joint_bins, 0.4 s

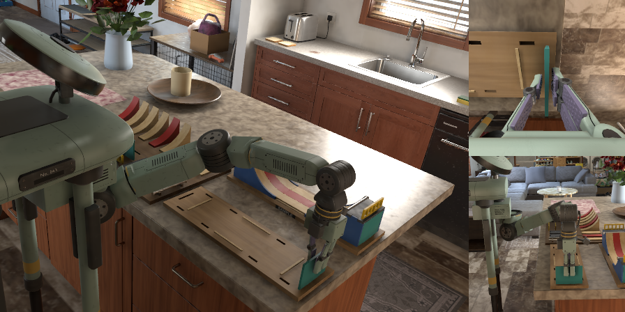R joints 34 115 92 61 67 100 -91, 469 -567 75, 0 1 -100, -10 -100 -1, 17. Torso joints 609. Base. Camera -447 -928 837, 73 51 -46, 62 -78 10

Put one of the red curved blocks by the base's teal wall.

131 132 127 120 127 134 131 36 128 128 128 128
